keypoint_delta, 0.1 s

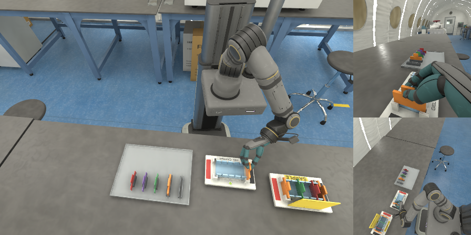R 253 640 247, -15 65 -74, -99 -10 12, 2, tips 13 34 104, 18 49 106, 3 48 105. Camera 1576, -2 81 59, 100 2 0

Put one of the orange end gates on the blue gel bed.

R501503500495500501504501500t500508498i500496499m500497499
